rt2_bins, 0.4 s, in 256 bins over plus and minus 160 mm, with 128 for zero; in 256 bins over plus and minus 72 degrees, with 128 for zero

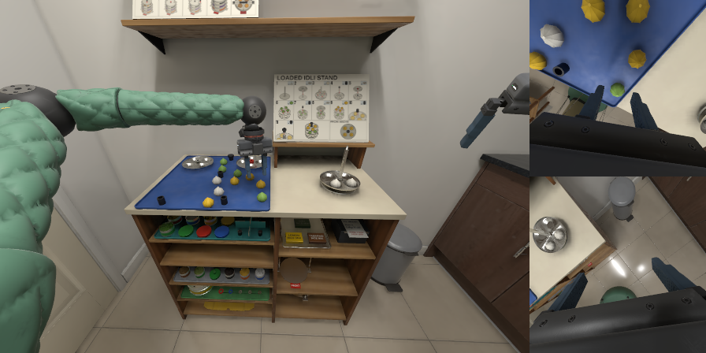R 571 -360 281, 33 -9 -94, -26 -97 0, 110. L 682 179 97, -10 -7 -99, 53 -85 0, 46. Base. Camera 148 20 398, 85 20 -49, 23 -97 0

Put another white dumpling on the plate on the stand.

0 128 128 128 128 128 128 0 112 201 119 126 131 112 148 128 128 128
